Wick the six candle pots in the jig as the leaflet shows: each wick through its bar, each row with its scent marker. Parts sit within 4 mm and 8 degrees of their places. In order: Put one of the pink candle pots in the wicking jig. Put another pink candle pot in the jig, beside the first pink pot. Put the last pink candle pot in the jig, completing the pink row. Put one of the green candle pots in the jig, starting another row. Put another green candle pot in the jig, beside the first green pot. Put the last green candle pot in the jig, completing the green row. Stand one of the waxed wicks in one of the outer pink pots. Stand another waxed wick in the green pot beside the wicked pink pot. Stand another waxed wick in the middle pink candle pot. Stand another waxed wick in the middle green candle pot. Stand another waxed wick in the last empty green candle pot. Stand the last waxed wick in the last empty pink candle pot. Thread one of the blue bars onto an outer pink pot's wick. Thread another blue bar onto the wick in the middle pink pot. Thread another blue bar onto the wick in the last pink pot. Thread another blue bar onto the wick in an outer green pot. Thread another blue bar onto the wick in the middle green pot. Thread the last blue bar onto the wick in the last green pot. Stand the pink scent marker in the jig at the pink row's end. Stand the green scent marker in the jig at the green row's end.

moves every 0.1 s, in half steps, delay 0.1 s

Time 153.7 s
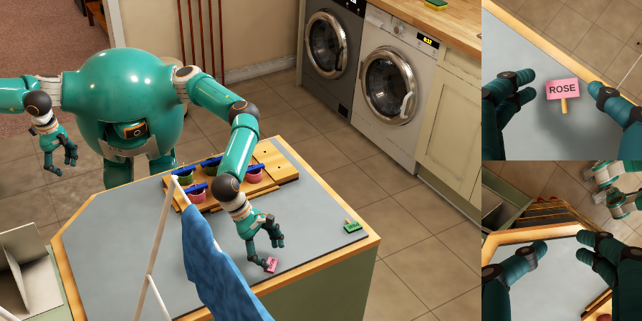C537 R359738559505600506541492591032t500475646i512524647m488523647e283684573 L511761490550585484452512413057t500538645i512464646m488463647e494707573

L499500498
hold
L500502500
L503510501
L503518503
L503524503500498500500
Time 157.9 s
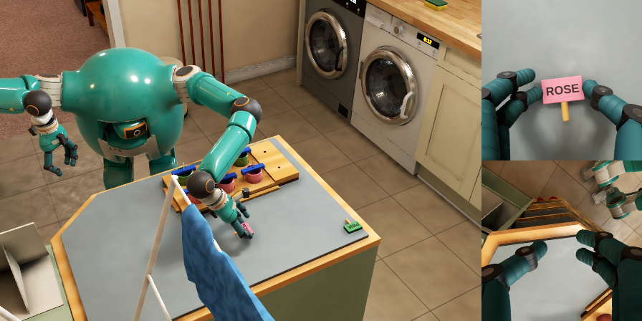C537 R359738559505600506542492591032t500475646i512524647m488523647e283684573 L495764519549585521524511403047t500532647i512464646m488472648e496704575

L498510501
L498518501499502503500
L500520500
L500516500500500500500
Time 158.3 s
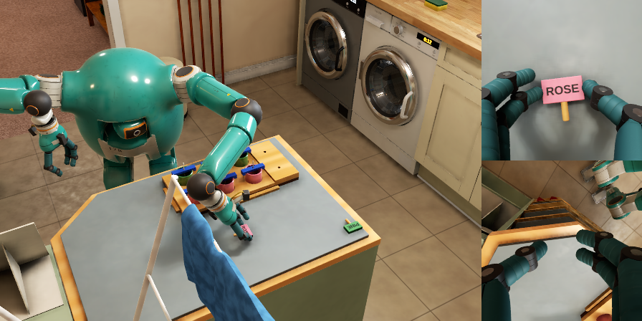C537 R359738559505600506541492591032t500475646i512524647m488523647e283684573 L495766519548585521523511403047t500532647i512464646m488472648e496706575

L500514500
L500510500
hold
hold
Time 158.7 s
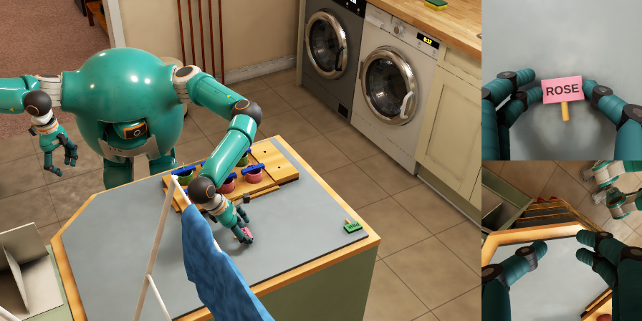C537 R359738559505600506541492591032t500475646i512524647m488523647e283684573 L495769519549585521523510403047t500532647i512464646m488471648e496707574

Lt500497500m500504499
Lt500499500m500501500
L500496500t500501500i500499500m500499500
L500490500t500502500i500497500m500498500
L500470500t500504500i500496500m500497500
Re502500499 L500454500498498501500t500505500i500495500m500496500e497466505
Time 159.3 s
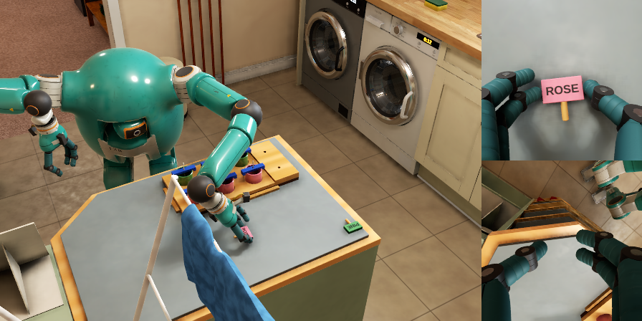C537 R359739559505600506541492591032t500475646i512524647m488523647e283684573 L495766519548585521523511403051t500533647i512462646m488469648e496705575

L500460500489486506500t500507499i500495500m500492499e506466513
L503478501480472509500t500504499i500498500m500494499e519482521
L505492503473460513500i500502501e529494526
L504496501468452519500t500500499i500505500m500499499e535498531
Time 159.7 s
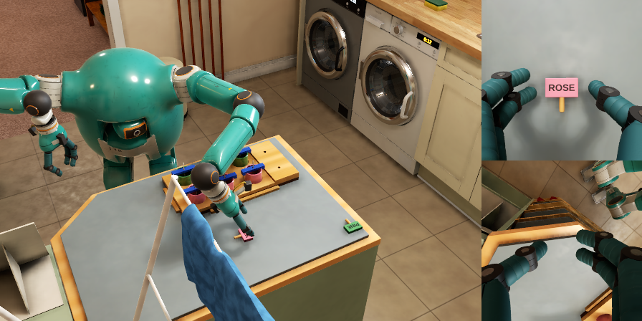C537 R359738559505600506541492591032t500475646i512524647m488523647e283684573 L495760519540590517540500408061t500539646i512458646m488463647e500700579

L504498501469446521500t500499499
L505498503471444522500
L505500503476444523500
L505500503478444524500
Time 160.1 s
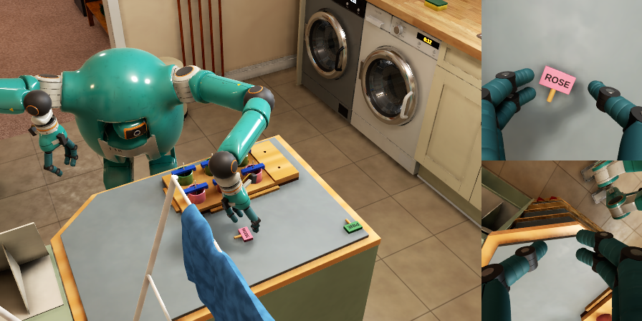C537 R359738559505600506541492591032t500475646i512524647m488523647e283684573 L495760520519598509574491433058t500538645i512462646m488463647e507701586

L504500501481444525500
L504498501483444526500
L505500503486444528500
L505500503488444529500
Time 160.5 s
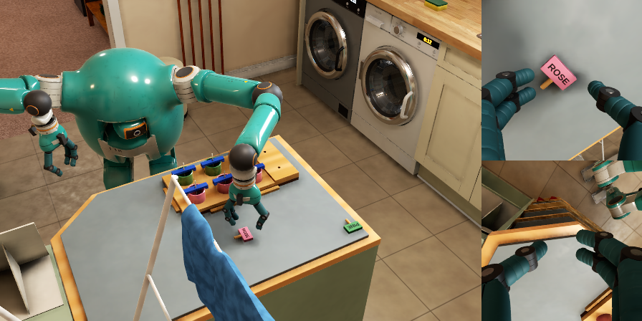C537 R359738559505600506541492591032t500475646i512524647m488523647e283684573 L496760520499600499596501471058t500538645i512463646m488463647e513702593

L505500503493444530500
L504500501496444533500
L504500501498444534500
L505500503501446535500
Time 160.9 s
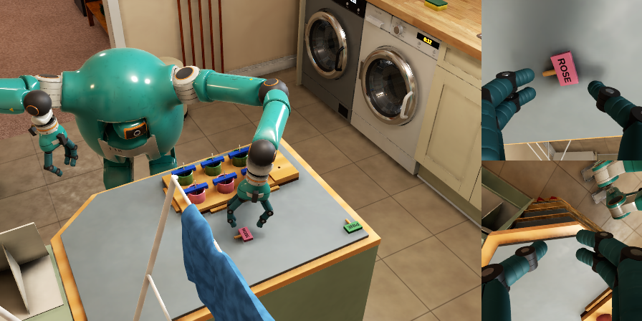C537 R359738559505600506541492591032t500475646i512524647m488523647e283684573 L496760520477597490596524512058t500538645i512463646m488463647e518703600

L505500503505446536500
L505500503507448535500
L504502501510450537500
L504502501512450538500
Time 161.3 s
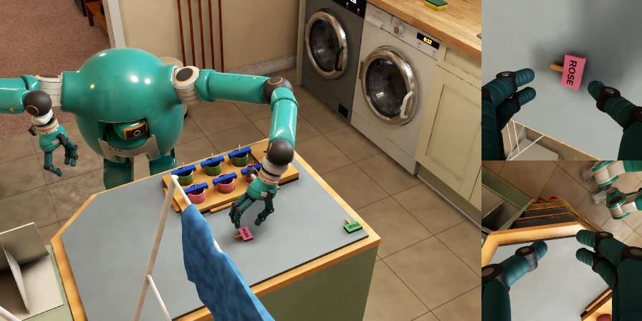C537 R359738559505600506541492591032t500475646i512524647m488523647e283684573 L496760520458589482575545549058t500538645i512463646m488463647e521705605

L504504501515452541500
L505502503515454541500
L505502503520456542500
L503502501522458543500
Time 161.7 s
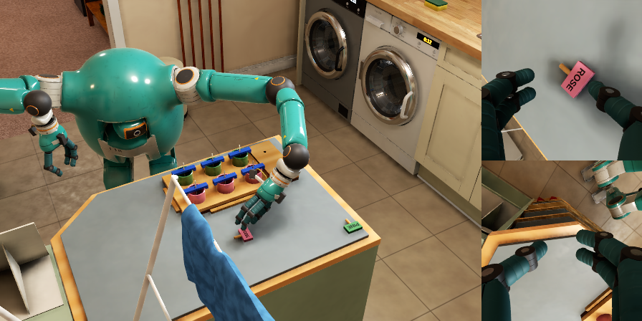C537 R359738559505600506541492591032t500475646i512524647m488523647e283684573 L497760520440576475536554576058t500538645i512463646m488463647e523707609

L504504501525460545500
L505504503525462545500e502504508
L503506501527464546500
L503504501529468545500
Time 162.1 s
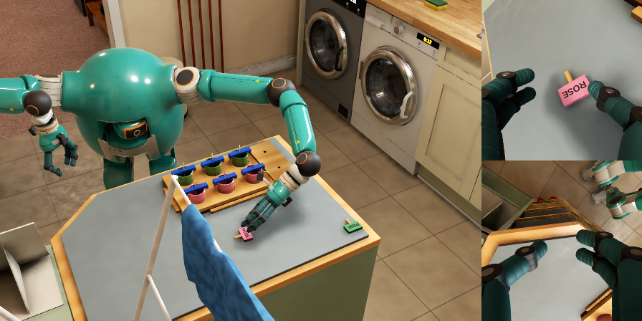C537 R359738559505600506542493591032t500475646i512524647m488523647e283683573 L497760520426559468495543590058t500538645i512463646m488463647e524709610

L503506501528474541500
L502504499524478536500
L500502500517484528500
L501502502512490517500
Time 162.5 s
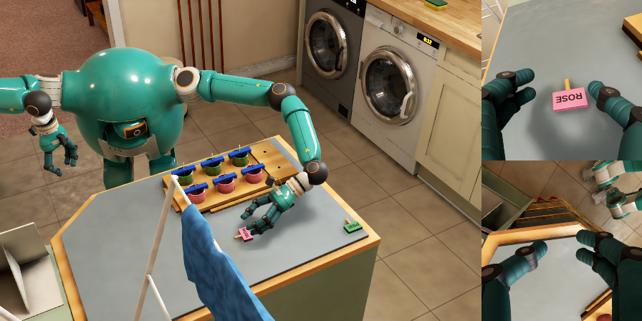C537 R359739559505600506541492591032t500475646i512524647m488523647e283683573 L497761520418544464471521593058t500538645i512463646m488463647e524713610

L500500500505496509500
hold
L500500500
hold
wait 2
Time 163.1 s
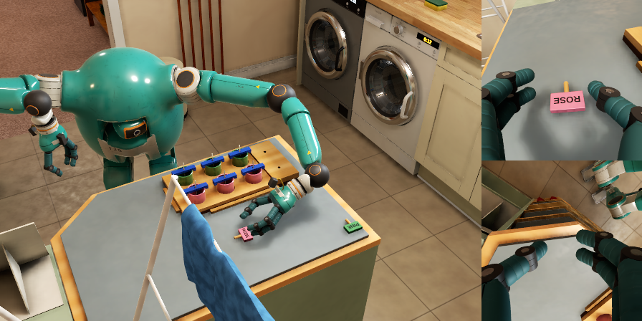C537 R359738559505600506542492591032t500475646i512524647m488523647e283683573 L497761520417542464468518593058t500538645i512463646m488463647e524714609

L498510501500502500500
L497522503
L499530503500502500500
L499532503
L498528501
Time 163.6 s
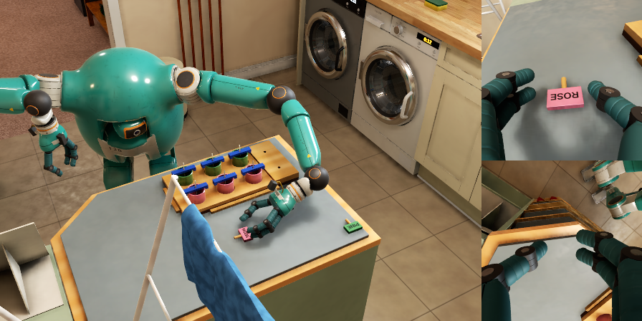C537 R359738559505600506541492591032t500475646i512524647m488523647e283683573 L497766521416542465469518594058t500538645i512463646m488463647e524716608

L500522500
L500516500
L500512500
hold
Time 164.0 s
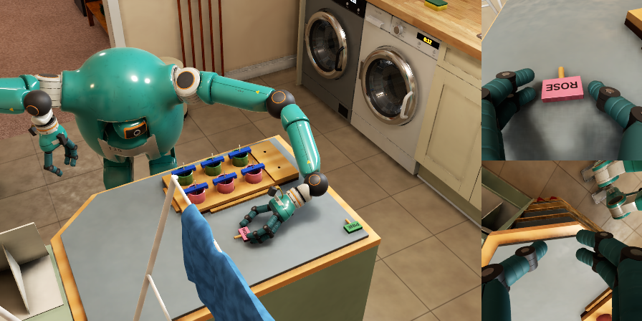C537 R359738559505600506541492591032t500475646i512524647m488523647e283683573 L497770521416541465469518594058t500538645i512463646m488463647e523718607

hold
hold
Lt500499500m500505500
Lt500493500
Lm500505500
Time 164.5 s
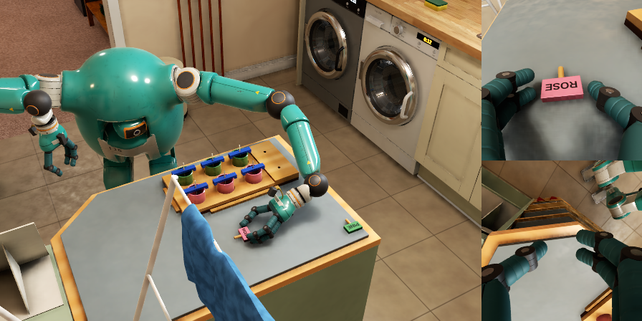C537 R358738559505600506541492591032t500475646i512524647m488523647e283683573 L497770521416541465469517594056t500537645i512463646m488466647e523718607

Lm500505500
L501506497499500498500t500495500m500505500
Lm500505500
Lt500496500m500505500
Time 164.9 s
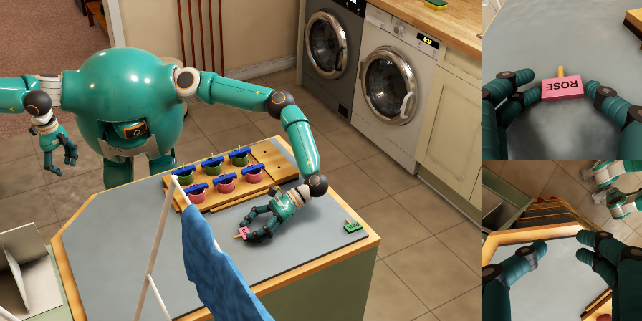C537 R358738559505600506541492591032t500475646i512524647m488523647e283683573 L497770521416541466470517594051t500534646i512463646m488471647e523718607

Lm500505500
Lm500505500
hold
Lm500505500
Lm500505500
L501502497m500506499
L501492497496502495500m500507499
L502478499491506492500t500495500m500508498
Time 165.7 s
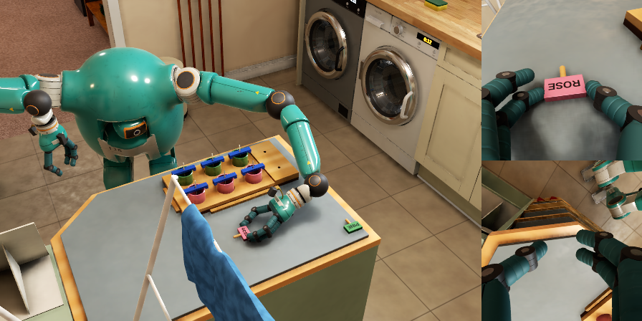C537 R359738559505600506541492591032t500475646i512524647m488523647e283683573 L497770521416542466470517594049t500535646i512463646m488474648e523718607

L501464502481512485500t500495500
L502460506472520478500t500494500m500508498
L504456511466528471500
L506458517460534469500
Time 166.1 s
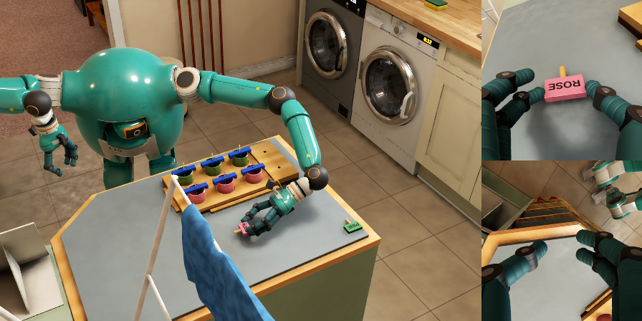C537 R359738559505600506542492591032t500475646i512524647m488523647e283683573 L497763522418547468484535592049t500534647i512463646m488474647e524713609

L509460522458536467500t500494500
L510466526459538469500
L511472528460540469500
L511478528461542471500
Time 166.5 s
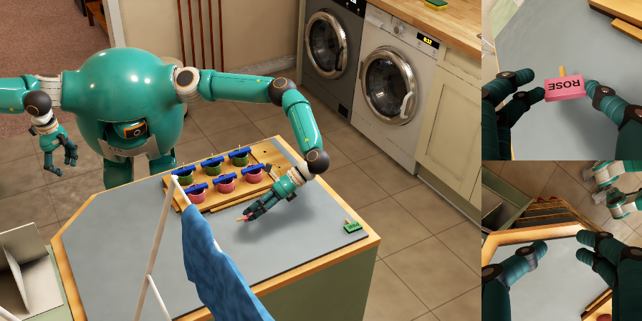C537 R359738559505600506541492591032t500475646i512524647m488523647e283683573 L499755527422557474520562576048t500534647i512463646m488474647e525708614

L514480529462542472500
L512484530462544474500
L512486530464546474500
L512488530464548474500
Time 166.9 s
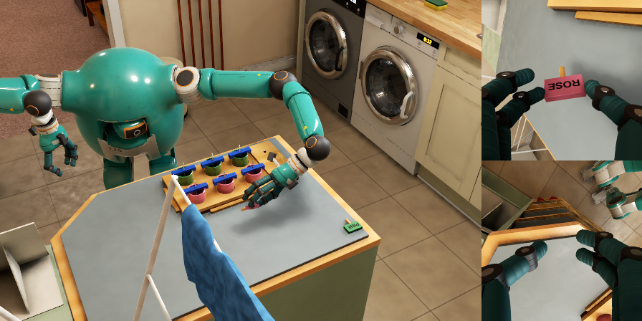C537 R359738559505600506541492591032t500475646i512524647m488523647e283683573 L502751534427566481553572544048t500534647i512463646m488474647e526705617

L512490530465548476500
L512492530467550477500
L512494530468552479500
L512494530469552481500
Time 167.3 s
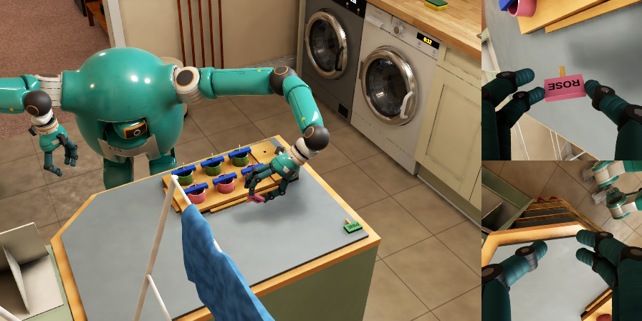C537 R359738559505600506541492591032t500475646i512524647m488523647e283683573 L505749540434574488574567502048t500534647i512463646m488474647e526703620

L511496528471552482500
L511498528472554484500
L511498528472556484500
L512498530472556486500
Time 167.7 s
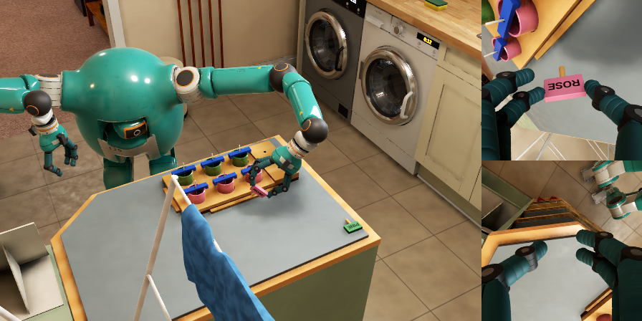C537 R359738559505600506541492591032t500475646i512524647m488523647e283683573 L508749547440580496574553458048t500534647i512463646m488474647e526702622

L512498530475558487500
L511498528475558489500
L511500528478558490500
L512500530478560490500
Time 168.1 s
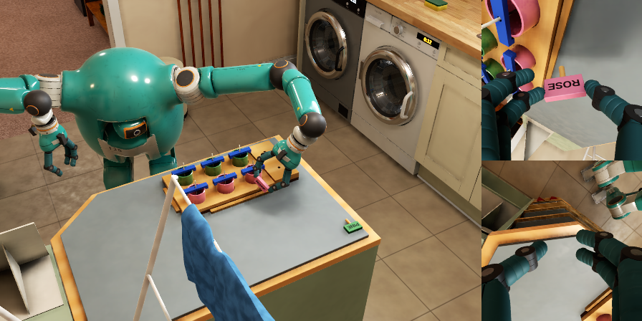C537 R359738559505600506541492591032t500475646i512524647m488523647e283683573 L511748553448585505551535421048t500534647i512463646m488474647e526701624

L512500530479560492500
L512500530481560493500
L512500530482562495500
L514500531484562497500
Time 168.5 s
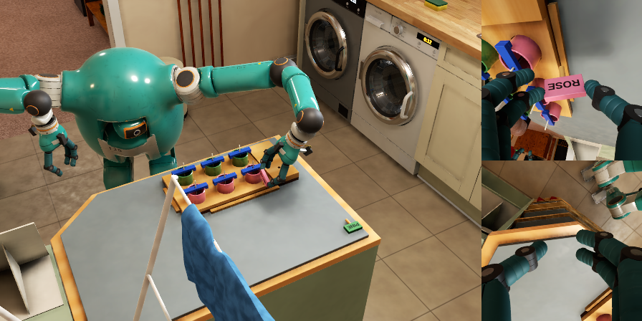C537 R359738559505600506541492591032t500475646i512524647m488523647e283683573 L513748560456589513512520403048t500534647i512463646m488474647e527699626

L512502532485562499500
L512502532485564500500
L513500534488564502500
L513502534490562501500
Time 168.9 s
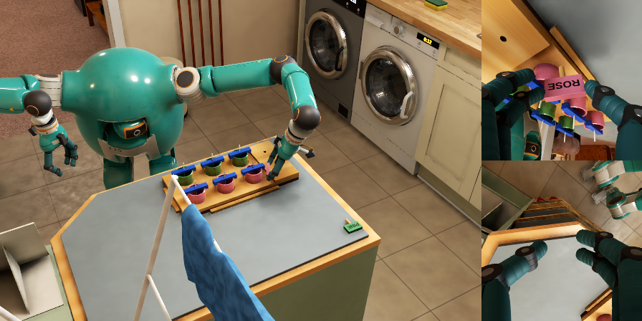C537 R359738559505600506541492591032t500475646i512524647m488523647e283683573 L517748567465591522466509407048t500534647i512463646m488474647e527698628

L515502535490562503500
L514502537492564507500
L517504539494564508500
L517506541496562508500
